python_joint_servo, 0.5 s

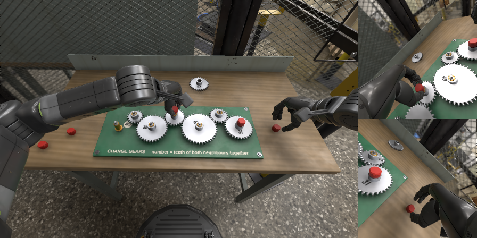R joints 55 87 -61 127 58 -53 42, 410 -347 32, 0 0 -100, 99 12 0, 32, tips 15 23 124, 24 70 125, 6 70 125, -10 40 66, -21 39 60. L joints 71 31 -71 121 43 -82 61, 445 13 65, 4 -9 -99, -92 38 -7, 16, tips 14 -30 124, 24 -60 125, 6 -62 125, -10 -43 56, -22 -42 51. Torso joints 263. Base. Head 0 50. Camera 100 -2 481, 59 0 -81, 0 -100 0
right.servo_j([0.965, 1.516, -1.070, 2.208, 1.020, -0.932, 0.734])
right.gripper.move(0.032)
right.move_thumb(0.015, 0.023, 0.124)
right.move_index(0.024, 0.070, 0.125)
right.move_middle(0.006, 0.070, 0.125)
right.move_ring(-0.010, 0.040, 0.066)
right.move_little(-0.021, 0.039, 0.060)
left.servo_j([1.241, 0.543, -1.233, 2.108, 0.745, -1.426, 1.066])
left.gripper.move(0.016)
left.move_thumb(0.014, -0.030, 0.124)
left.move_index(0.024, -0.060, 0.125)
left.move_middle(0.006, -0.062, 0.125)
left.move_ring(-0.010, -0.043, 0.056)
left.move_little(-0.022, -0.042, 0.051)
torso.move(0.263)
base.move(0.000, 0.000, 0.000)
head.move(-0.001, 0.879)

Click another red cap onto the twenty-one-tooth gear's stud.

right.servo_j([0.915, 1.498, -1.103, 2.188, 0.944, -0.879, 0.766])
right.gripper.move(0.024)
right.move_thumb(0.015, 0.027, 0.124)
right.move_index(0.024, 0.066, 0.125)
right.move_middle(0.006, 0.065, 0.125)
left.servo_j([1.201, 0.549, -1.251, 2.098, 0.700, -1.388, 1.066])
left.gripper.move(0.001)
left.move_thumb(0.018, -0.055, 0.114)
left.move_index(0.021, -0.047, 0.120)
left.move_middle(0.006, -0.050, 0.120)
